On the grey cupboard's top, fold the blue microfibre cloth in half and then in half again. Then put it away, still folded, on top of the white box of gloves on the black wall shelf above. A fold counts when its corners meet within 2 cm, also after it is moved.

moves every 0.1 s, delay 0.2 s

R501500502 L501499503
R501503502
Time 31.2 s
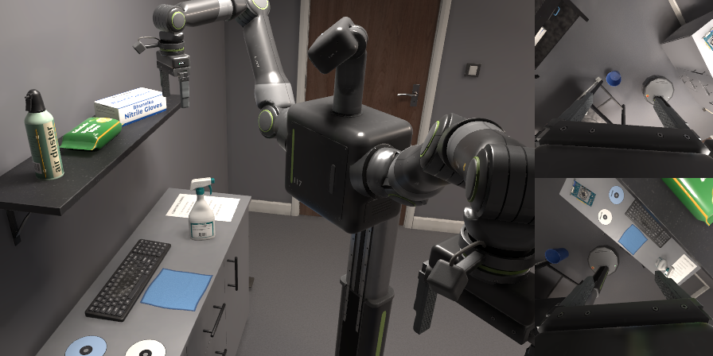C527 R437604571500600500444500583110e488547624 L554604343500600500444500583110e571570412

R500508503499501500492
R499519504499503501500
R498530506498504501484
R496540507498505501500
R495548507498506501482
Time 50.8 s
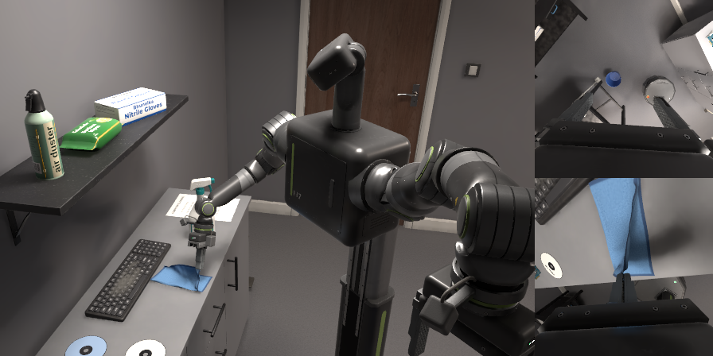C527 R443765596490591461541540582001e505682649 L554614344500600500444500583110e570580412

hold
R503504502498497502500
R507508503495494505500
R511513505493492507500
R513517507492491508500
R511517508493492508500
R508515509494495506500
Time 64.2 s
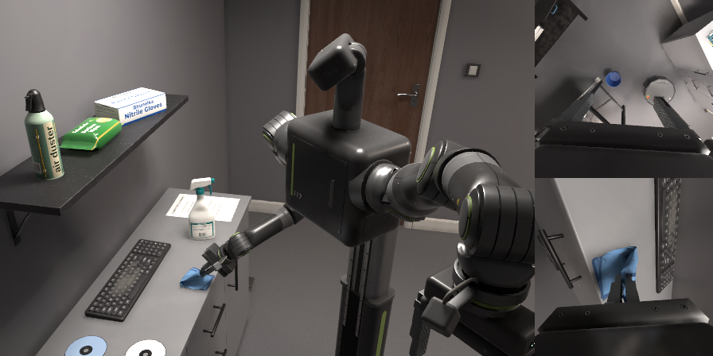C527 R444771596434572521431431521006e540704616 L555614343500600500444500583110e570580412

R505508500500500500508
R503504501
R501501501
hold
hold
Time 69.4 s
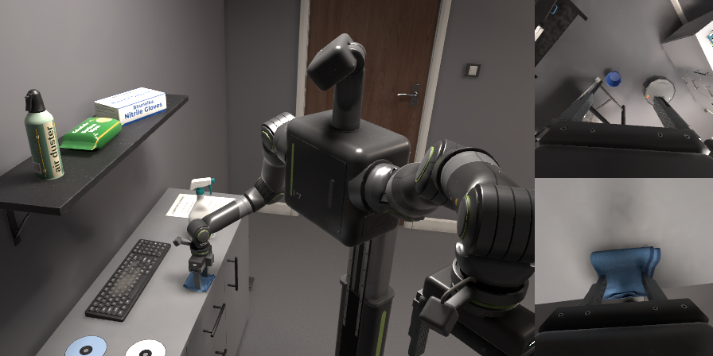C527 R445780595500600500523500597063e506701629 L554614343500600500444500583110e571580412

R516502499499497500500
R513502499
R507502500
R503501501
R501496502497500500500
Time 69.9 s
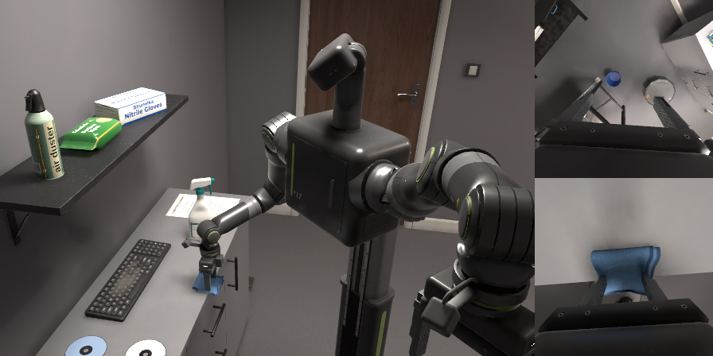C527 R453780594499600501518500598063e513702629 L554614343500600500444500583110e570580412

R501491502494500500500
R502487504489500502500
R504485505484500503497
R507488508482500503500
R507492509482499503500
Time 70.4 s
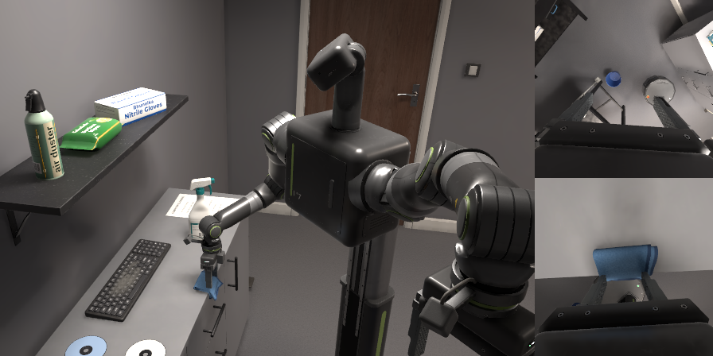C527 R454777594498600492518509598063e514697635 L554614343500600500444500583110e570580412

R507495509482499503500
R507495509482500503500
R507494509482501503500
R506494509483500503497
R505495507486500502500
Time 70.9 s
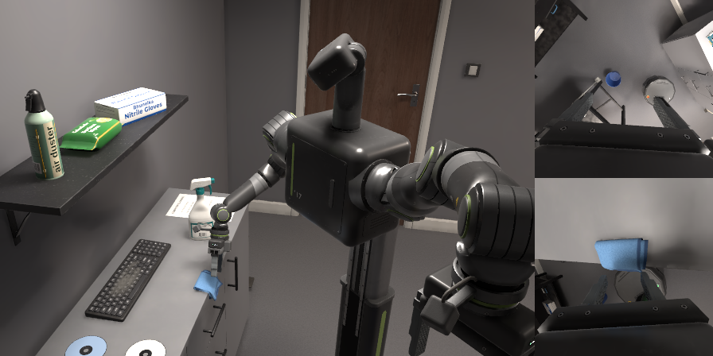C527 R458772599493591459516542590060e517683649 L554614344500600500444500583110e570580412

R504496505489500502500
R502498503
hold
hold
hold
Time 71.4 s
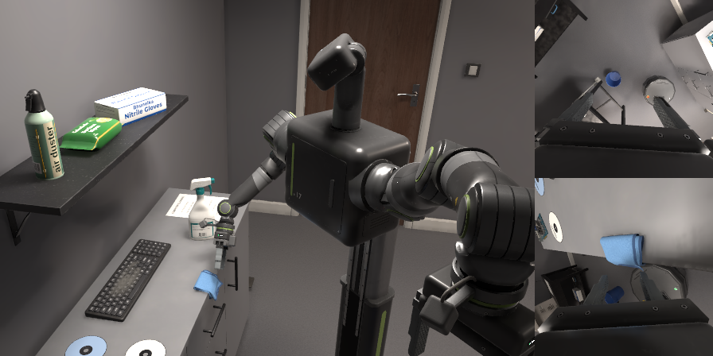C527 R460770602489579440514561578057e518679652 L554614344500600500444500583110e570580412

hold
hold
R501499500
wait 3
R500501499503500499500
R498503497506500499500
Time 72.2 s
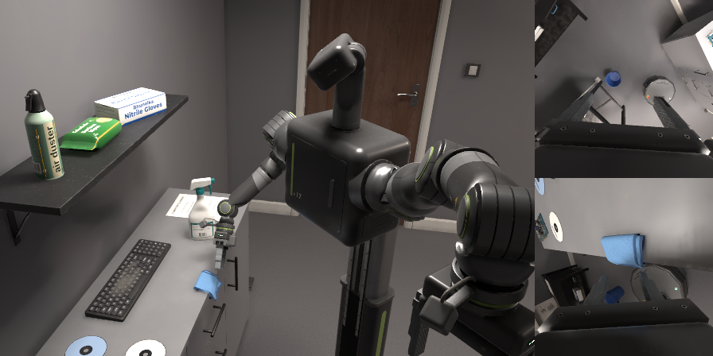C527 R460770602489579440514561578057e518679652 L554614344500600500444500583110e570580412

R496504494511500498500
R494505493515500497503
R493505493516500497500
R494505493516500498505
R494504493516500498500
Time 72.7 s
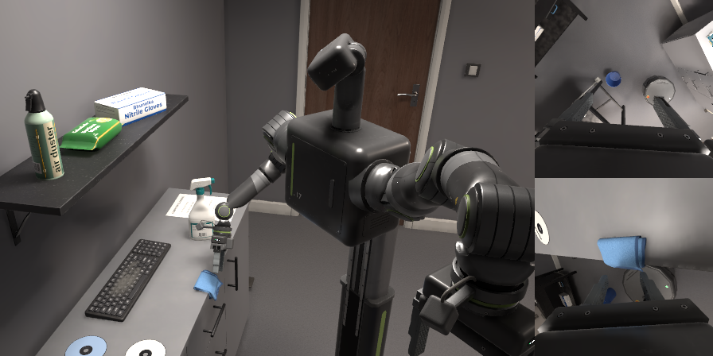C527 R458772599492588453516548587057e517682650 L554614344500600500444500583110e570580412

R493504494517500497506
R493504494517500497500
R493504494516500498500
R494505495515500498500
R496506496512500498500
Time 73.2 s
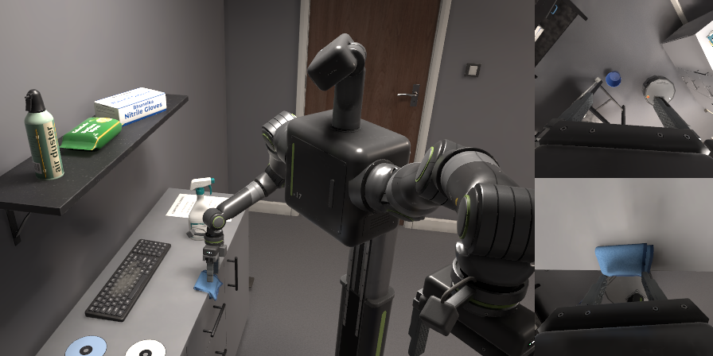C527 R454774595497598483518518597063e514693640 L554614343500600500444500583110e570580412

R498510498507500499500
R498513500
R497510502
R494505502
R492502503
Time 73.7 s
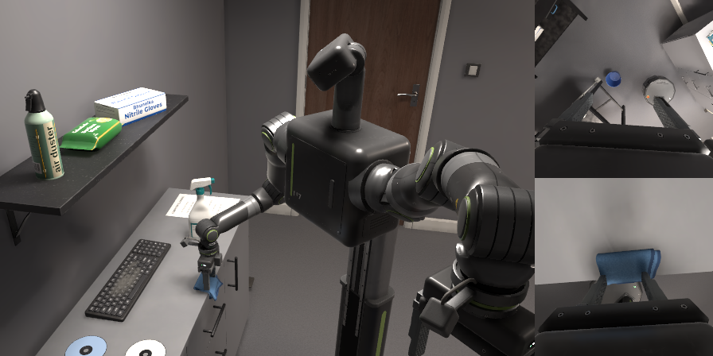C527 R452779593500600501518499598063e512702629 L554614343500600500444500583110e571580412

R492501503
hold
R499500501499500500500
R500495501497500500500
R501490502494500501500
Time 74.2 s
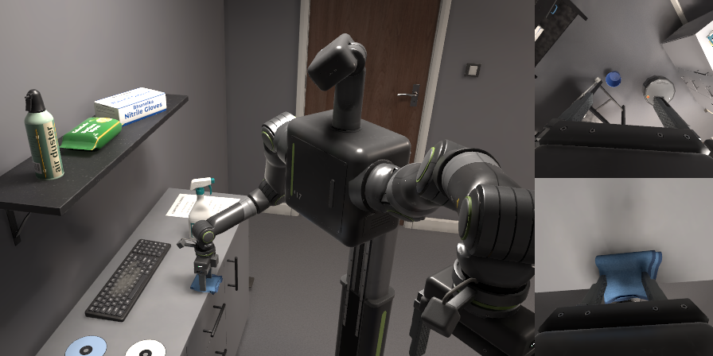C527 R448780594500600501518499598063e509702628 L554614343500600500444500583110e570580412

R504486504489500502500
R508485507485500502500
R511488510483500503500
R513493511482500503497
R514495511481500503500
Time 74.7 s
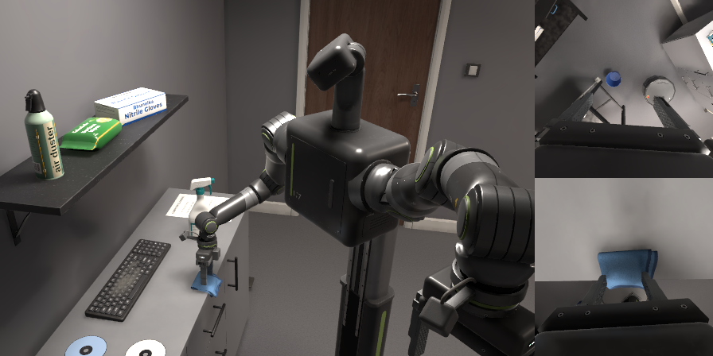C527 R450775595497599486518515597063e510694638 L554614343500600500444500583110e571580412

R514495512481500503500
R513495512482500503500
R513495512483500503497
R511496510486500503500
R507497507490500502500
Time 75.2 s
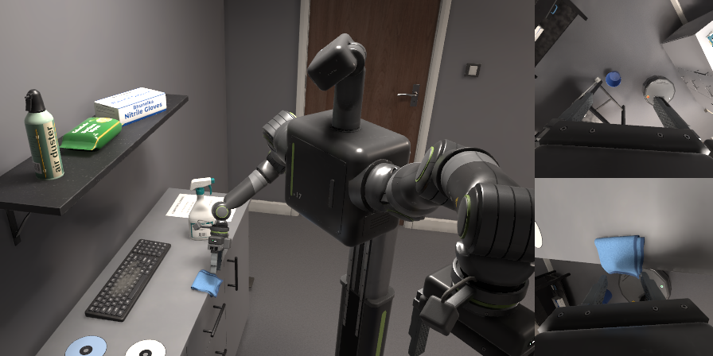C527 R457771601492588453516548586060e516681651 L554614344500600500444500583110e570580412

R504498503494500501500
R502499501
hold
hold
R501503500501500504500
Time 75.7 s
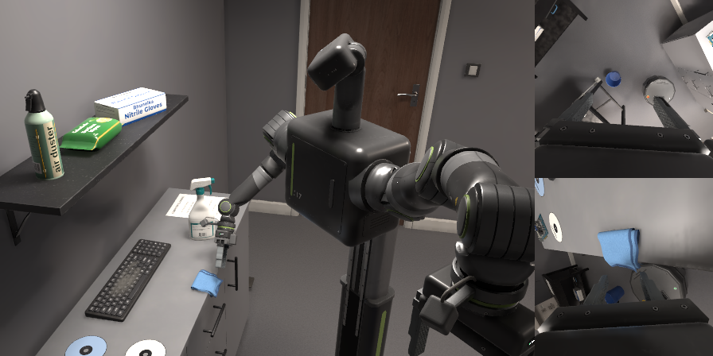C527 R461770604489579440514561578057e518678653 L554614344500600500444500583110e570580412

R502506500501500508506
R503511499502500512500
R502514498503500515510
R503515498503500517500
R503515498502500517509
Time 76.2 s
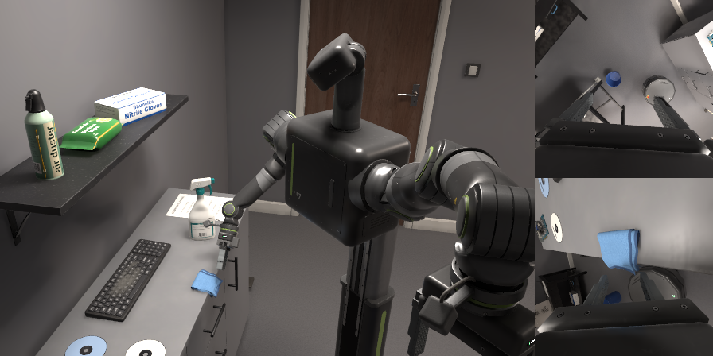C527 R461773604480578441507561579057e523680651 L554614344500600500444500583110e570580412

R499516495502500513500
R495517492502500508500
R494514490501500504500
R494511490
R495506491
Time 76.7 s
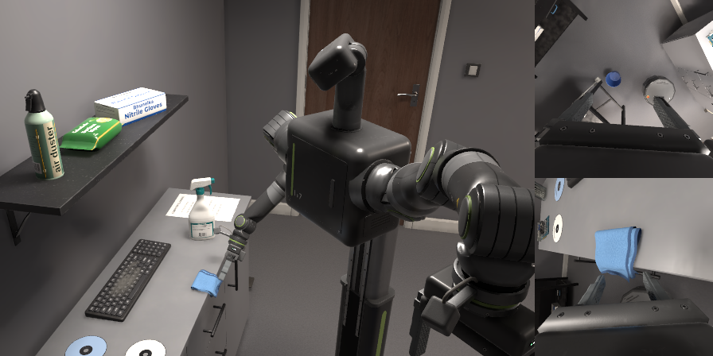C527 R461782601461573445492557582068e530688642 L554614344500600500444500583110e570580412

R498502494
R500500497
hold
hold
hold
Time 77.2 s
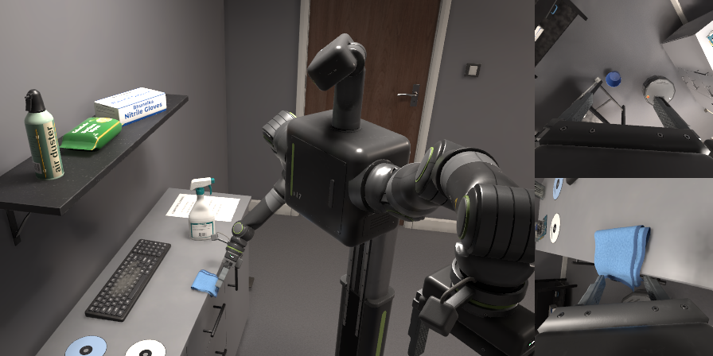C527 R458785596460573445491557582068e530692639 L554614343500600500444500583110e570580412

hold
hold
hold
R500500501
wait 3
R503496500
R505492498500500500484
R506490498
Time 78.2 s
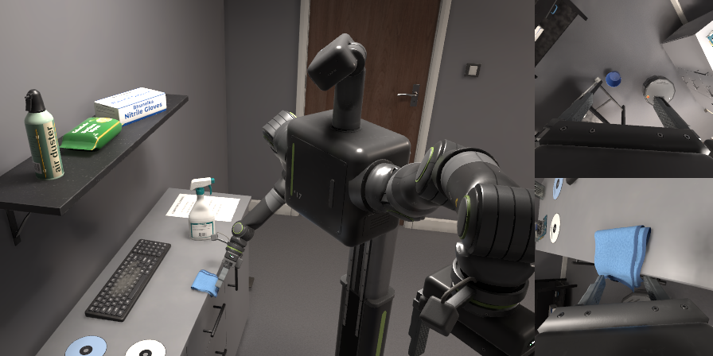C527 R458785596460573445491557582068e529692639 L554614343500600500444500583110e570580412

R505490499500500500467
R503495502
R500500505499500500468
R499502507
R499502507500500500479
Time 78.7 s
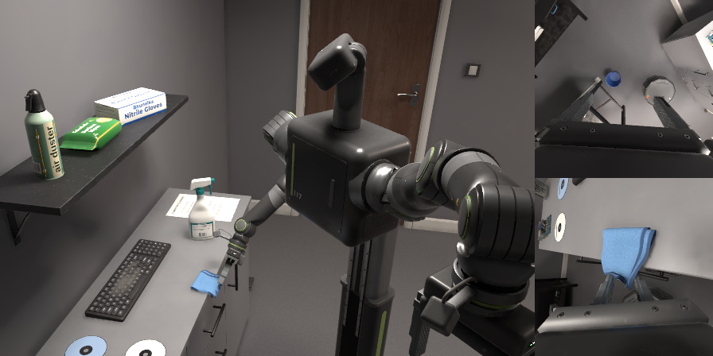C527 R461781596460573445491557582029e532689641 L554614343500600500444500583110e570580412

R500502507
R500502507
R500502507
R499502506
hold
